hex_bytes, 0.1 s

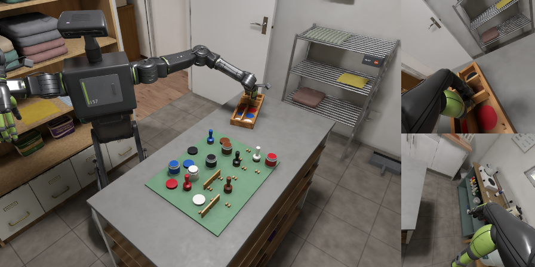R -594 527 703, 0 100 0, 34 0 -94, 96, tips 15 -12 123, 21 106 124, 4 106 125, -13 107 122, -28 104 102. L 308 848 1388, 6 99 9, -33 10 -94, 0, tips 15 -37 124, 23 -51 126, 6 -51 125, -10 -43 56, -22 -42 51. Base. Camera 908, 0 62 78, 100 0 0

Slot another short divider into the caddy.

8018058018008008000008008008008008008008008008008008008008008008007F68028237F281C7FDFFF800800800800800800800800800800800800800800800800800800
